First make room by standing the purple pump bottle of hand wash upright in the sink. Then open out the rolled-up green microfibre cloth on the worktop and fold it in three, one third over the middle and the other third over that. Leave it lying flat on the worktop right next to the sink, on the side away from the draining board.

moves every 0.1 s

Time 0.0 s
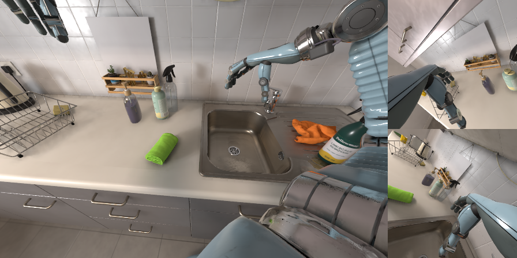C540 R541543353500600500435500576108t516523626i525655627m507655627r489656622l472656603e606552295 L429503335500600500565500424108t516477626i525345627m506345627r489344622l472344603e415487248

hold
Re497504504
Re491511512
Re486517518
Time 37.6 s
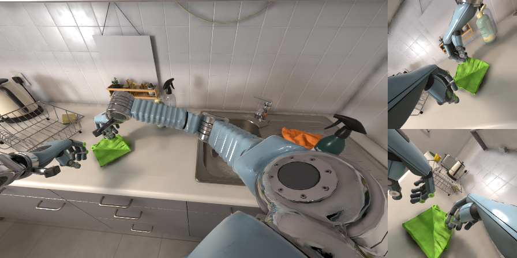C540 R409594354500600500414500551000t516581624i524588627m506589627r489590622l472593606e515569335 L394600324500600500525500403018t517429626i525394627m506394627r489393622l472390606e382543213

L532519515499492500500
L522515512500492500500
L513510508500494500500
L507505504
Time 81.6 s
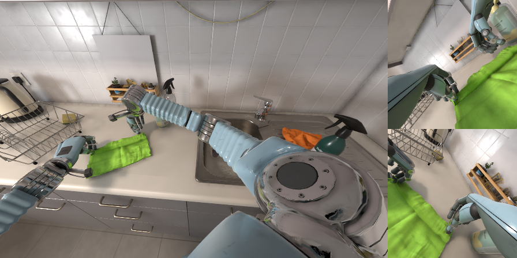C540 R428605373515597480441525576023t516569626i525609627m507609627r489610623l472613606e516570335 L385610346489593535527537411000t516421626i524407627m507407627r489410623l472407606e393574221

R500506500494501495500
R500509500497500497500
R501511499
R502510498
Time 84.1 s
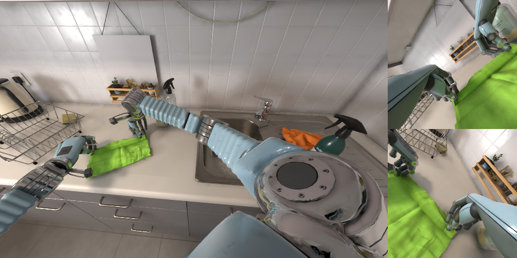C540 R429610371519595476442531575000t516577627i525591628m507592628r489590623l472593606e514571334 L385610346489593535527537411000t516421626i524407627m507407627r489410623l472407606e393574221

Rt502519493i497490496m499493498
Rt502520493
hold
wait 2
R500498501502500502500 L499498502499500500500
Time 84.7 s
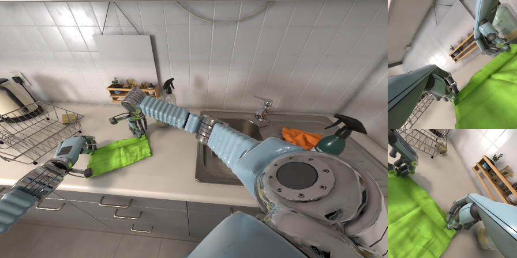C540 R429610371518595476442530575000t516580626i525591628m507592628r489590623l472593606e514571334 L385610347489593535527537411000t516421626i524407627m507407627r489410623l472407606e393574221

R499497501505500504500 L498496504496500499500
R500495502509499507500e515505501 L497494507494500498500
R500493503512498509500 L497492508494500498500
R500492503513498510500 L496491509493500498500
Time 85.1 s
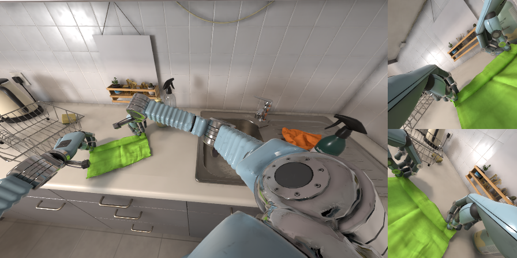C540 R428608373508599491438512577000t516580626i525591628m507592628r489590623l472593606e520574334 L384607349492596527527528408000t516421626i524407627m507407627r489410623l472407606e391567226

R499493502513499511500 L495491510492500497500e495467520
R499493503513499512500 L493492512495500498500e499475519
R499493505513498511500 L492494514
R495495510512498509500 L493498514501500501500
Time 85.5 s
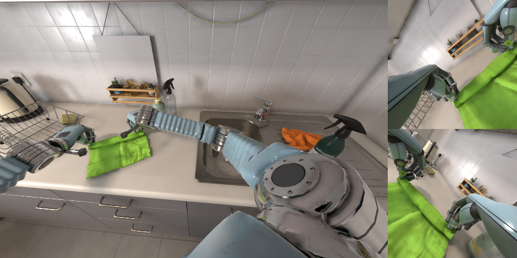C540 R426605376491599511436486576000t516580626i525591628m507592628r489590623l472593606e529579332 L380605355494597521528522407000t516421626i524407627m507407627r489410623l472407606e390557234

R492499515509499507500 L493498513502500501500
R491501517506500505500 L493500511503500501500
R492500515504500504500 L495500509503500501500
R496499508 L498500505
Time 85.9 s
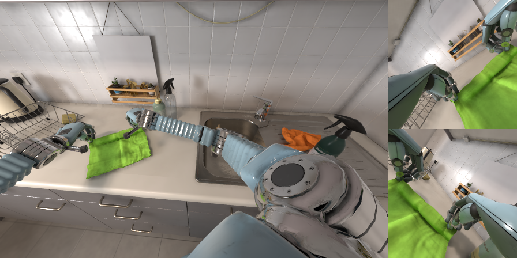C540 R423605383484597519437476574000t516580626i525592628m507592628r489590623l472593606e528581330 L378605359493597524527526407000t516421626i524407627m507407627r489410623l472407606e393558239

R499499502501500501500
L500499500
hold
hold
hold
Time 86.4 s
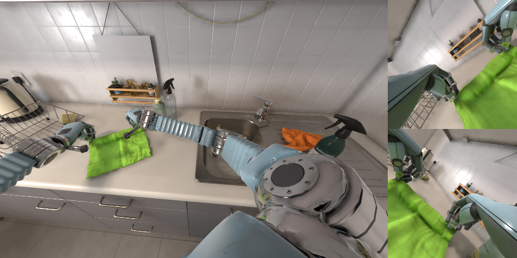C540 R423605384483597519437475574000t516580626i525592628m507592628r489590623l472593606e528582330 L378605360492597525527526407000t516421626i524407627m507407627r489410623l472407606e393558239

R502497498502500502500 L501498497503500501500
R503493495504500504500 L502496495505500501500
R504489492506500505500 L504494492507500502500
R505488491507500506500 L505492492509500502500
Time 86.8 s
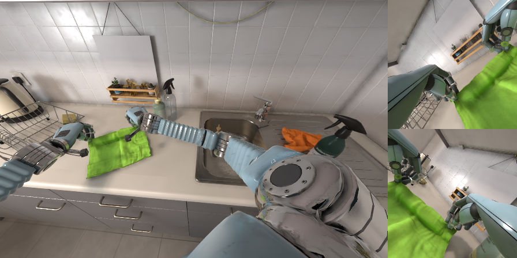C540 R424601382477594526439466571000t516580626i525592628m507592628r489590623l472593606e530584329 L379602358490594533527534410000t516421626i524407627m507407627r489410623l472407606e393563235

R505490492506500505500 L504494493508500502500
R503493495505500503500 L502496495505500502500
R501497498503500502500 L502498497503500501500
R500499499
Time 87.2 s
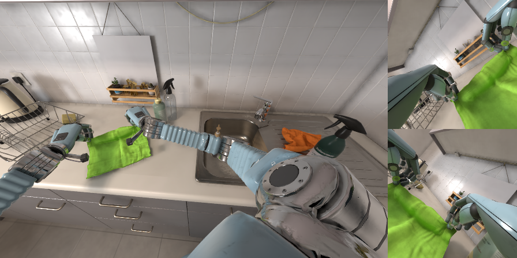C540 R424598380473591532441458569000t516580626i525592628m507592628r489590623l472593606e533587327 L380601356488591540526541413000t516421626i524407627m507407627r489410623l472407606e393569230

hold
L500500500
hold
R502501497 L501501498
R505503491501500501500e507504497 L504503492502500500500
R508506486502500502500e511509493 L507505487503500500500
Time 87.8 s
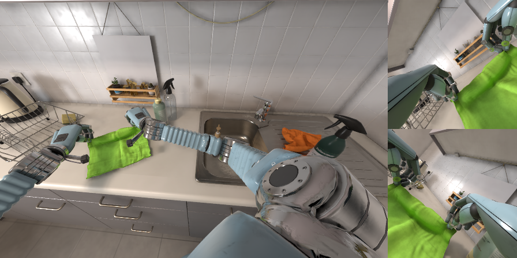C540 R425599378473591532441458569000t516580626i525592628m507592628r489590623l472593606e535588326 L380601355488591541526542413000t516421626i524407627m507407627r489410623l472407606e394571228

R510507483503500502500e512512489 L508507485503500501500
R510509483502500502500e512513488 L508508484503500501500
R509512484501500501500e511512488 L509509484
R508513484e509511488 L508510485501500500500
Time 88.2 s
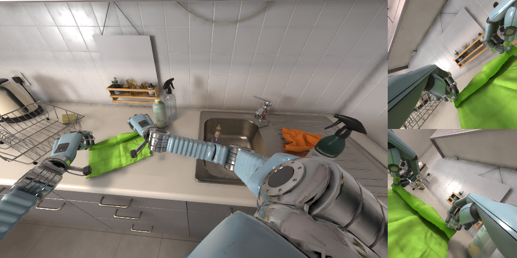C540 R429602372470589535442454568000t516580626i525592628m507592628r489590623l472593606e540593321 L383604349487589544526546415000t516421626i524407627m507407628r489410623l472407606e395579221

R507514485501500500500e509510488 L507511487
R506515489 L506512489
R504514493 L504512493
R502511496 L502509497
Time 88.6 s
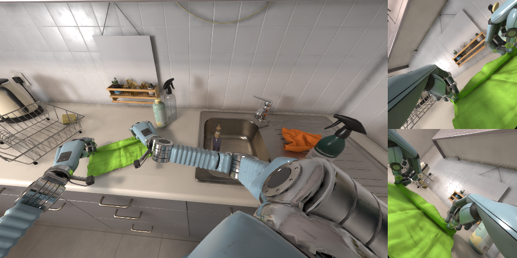C540 R432609366470588536443453567000t516580626i525592628m507592628r489590623l472593606e543598316 L386610344487589545525546415000t516421626i524407627m507407628r489410623l472407606e398584216

R501506498 L501504499
hold
hold
L500500500
Rt501512495i498494497m499497497r500504500l500504500 Lt501488495i499504498m500504498r500496500l500497501
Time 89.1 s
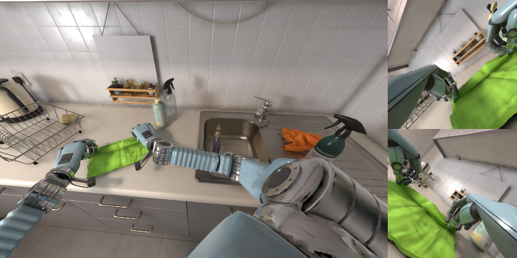C540 R432611366470589536442454567000t516580626i525592628m507593628r489590623l472593606e543598315 L387611344487589544525546415000t516421626i524407627m507407628r489410623l472407606e398585216

Rt501500499i500506499m500507499r500511500l499511501 Lt501500499i500494500m500493500r500489500l499489501
Rt501491501i501516500m500512499r500513500l500515501 Lt501507500i500485500m500484500r500483500l500483501
Rt501487501i500517500m500514500r500516500l500512501 Lt501511500i500483501m499483500r500487500
Rt500488501i499514500m500512500l501511499 Lt500511500r500489500l501489499
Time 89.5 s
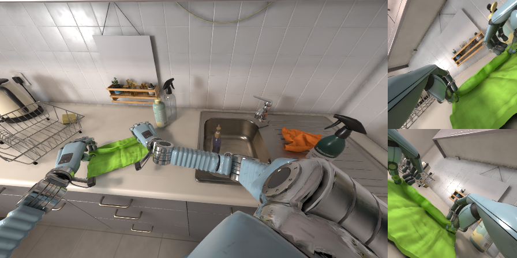C540 R432611366470589536442454567018t517572627i526608628m507606628r489606623l472608607e543598315 L387611344487589544525546415020t517428626i524392627m506391627r489394623l472391607e398585216

Rt499490501i499505500r500507499 Lt500506501i500495500m500496500
Rt499496501 Lt499506502
Rt499500500r500501500 Lt500500501
R500497500498500499500t500502500 L500497500498500500500
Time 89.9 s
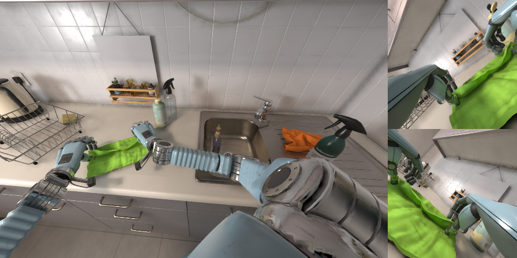C540 R432611366470589536442454567028t516566629i525610628m507611628r489611622l473613606e543598315 L387611344487589545525546415028t516434629i524389627m507389627r489389623l473386606e398585216

R500494500496500497500t501503498 L500495500496500499500t500497498
R500491501493500494500t501502498 L501491500492500498500t500498497
R500488500490500492500 L501487500488500497500t500500499
R500486499489500491500 L501485500486500496500e480454514
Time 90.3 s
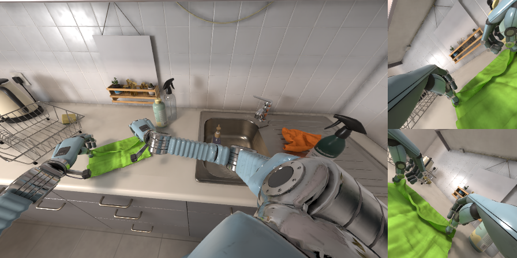C540 R433607365479595524439468572026t516568627i525610628m507611628r489611623l473613606e541593321 L387607343490594531527533409026t516432626i524389627m507389627r489389623l473386606e392574219

R500486500489500491500 L501486500486500496500e484456515
R499489500492500493500 L500489500489500497500e490467512
R500492500495500495500 L500492500493500498500
R500495500497500497500 L500495499496500499500
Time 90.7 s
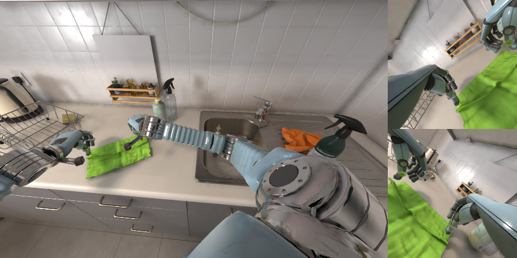C540 R433603365489598513436482575026t516568627i525610628m507611628r489611623l473613606e536586327 L387603343494598517528518406026t516432626i524389627m507389627r489389623l473386606e388560224

hold
hold
R500500499
R501500498t500501502i500496500m500496500r500496500l500496500 Lt500499502i500504500m500504500r500504500l500504500
R504500492499500499500t500504500 L504500493499500499500t500496500
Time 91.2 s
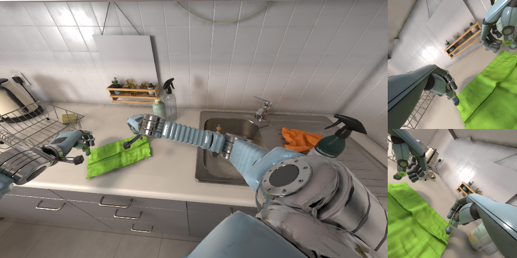C540 R433602365489599513436483575025t516568627i525610628m507610628r489610623l473613606e536585328 L387603342494598517528518406025t516432627i524390627m507390627r489390623l473387606e387559224

R507500485497500498500t500504501i500498500m500499500l500497500 L509500483497500499500t500496501i500501500m500501500
R512500473495500496500t500502499i500499500m500498500e505499500 L514499472494500498500t500498499i500502500m500501500
R517501464493500495500t500502500i500498499e505499500 L518500463491501497500t500498501
R518502463493499494500t500503499i500496499m500497499 L520502461491501497500t500496499i500504499m500503499
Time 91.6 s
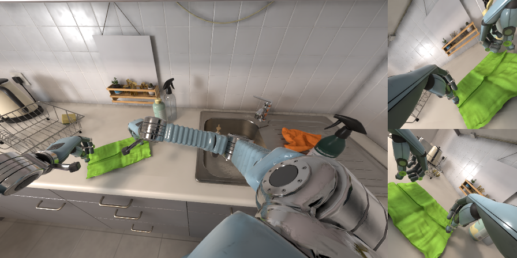C540 R438603353494600506436491576018t516572627i525607628m507607628r489607623l472610606e538586328 L393603331497600508528509404019t516428627i525393627m507393627r489393623l472390606e385556217

R516504467494499494500t500498501i500499500m500499500 L519504464492500497500t500502501i500501500m500501500
R512507475t500497500i500501500 L514506473495500498500t500501498
R508509484498500498500t500497499m500501500 L509508483497500499500t500503499
R504506492i500501500 L505506492t500503499
